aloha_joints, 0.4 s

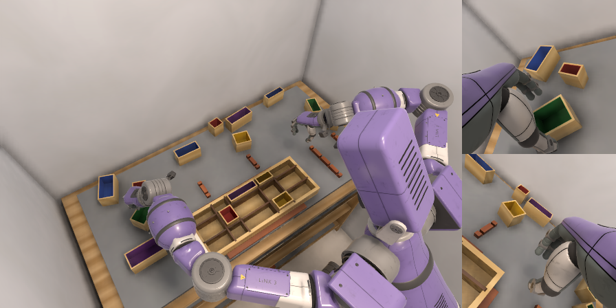R joints 148 64 -113 126 68 -68 67, 495 -217 185, 0 0 -100, 100 0 0, 42, tips 12 23 124, 21 79 125, 4 80 125, -10 40 66. L joints 122 45 -95 59 69 -61 46, 700 376 131, -1 -2 -100, -91 -41 2, 74, tips 15 -2 124, 23 -91 125, 6 -91 125, -10 -40 66. Torso joints 389. Base. Camera 147 492 1104, 42 -40 -81, -69 -72 0
[2.121, 0.783, -1.657, 1.033, 1.196, -1.056, 0.800, 0.77, 0.015, -0.002, 0.124, 0.023, -0.091, 0.125, 0.006, -0.091, 0.125, -0.010, -0.040, 0.066, 2.589, 1.125, -1.980, 2.204, 1.184, -1.191, 1.170, 0.44, 0.012, 0.023, 0.124, 0.021, 0.079, 0.125, 0.004, 0.080, 0.125, -0.010, 0.040, 0.066, 0.389, 0.000, 0.000, 0.000]

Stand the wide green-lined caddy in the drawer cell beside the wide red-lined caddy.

[2.067, 0.734, -1.650, 0.917, 1.180, -0.993, 0.788, 0.77, 0.015, -0.003, 0.124, 0.023, -0.091, 0.125, 0.006, -0.091, 0.125, -0.010, -0.040, 0.066, 2.588, 1.125, -1.980, 2.203, 1.184, -1.190, 1.169, 0.44, 0.012, 0.023, 0.124, 0.022, 0.079, 0.125, 0.004, 0.080, 0.125, -0.010, 0.040, 0.067, 0.389, 0.000, 0.000, 0.000]
